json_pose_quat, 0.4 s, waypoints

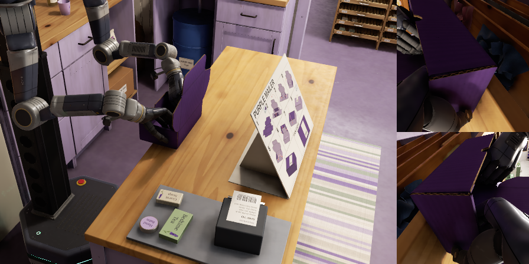R 537 -132 937, 66 -1 -76, 2 100 0, 20, tips 15 31 123, 21 69 125, 4 64 125, -12 63 121, -27 65 110. L 541 84 921, 72 7 -69, -1 100 9, 4, tips 15 -38 123, 21 -58 123, 4 -57 126, -12 -57 122, -27 -57 109. Base. Camera 983 -1215 1810, -24 77 -59, 94 33 4
{"right": {"position": [0.537, -0.132, 0.937], "rotation": [0.350, 0.009, 0.937, -0.004], "gripper": 0.020, "thumb": [0.015, 0.031, 0.123], "index": [0.021, 0.069, 0.125], "middle": [0.004, 0.064, 0.125], "ring": [-0.012, 0.063, 0.121], "little": [-0.027, 0.065, 0.110]}, "left": {"position": [0.541, 0.084, 0.921], "rotation": [0.390, 0.014, 0.920, 0.045], "gripper": 0.004, "thumb": [0.015, -0.038, 0.123], "index": [0.021, -0.058, 0.123], "middle": [0.004, -0.057, 0.126], "ring": [-0.012, -0.057, 0.122], "little": [-0.027, -0.057, 0.109]}, "base": [0.000, 0.000, 0.000]}

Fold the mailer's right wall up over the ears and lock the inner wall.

{"right": {"position": [0.537, -0.133, 0.923], "rotation": [0.285, 0.007, 0.959, -0.004], "gripper": 0.006, "thumb": [0.017, 0.040, 0.121], "index": [0.021, 0.063, 0.124], "middle": [0.005, 0.057, 0.123], "ring": [-0.012, 0.060, 0.121], "little": [-0.027, 0.062, 0.110]}, "left": {"position": [0.542, 0.085, 0.917], "rotation": [0.395, 0.016, 0.918, 0.039], "gripper": 0.000, "thumb": [0.018, -0.066, 0.110], "index": [0.020, -0.049, 0.120], "middle": [0.004, -0.048, 0.123], "ring": [-0.012, -0.051, 0.120]}}
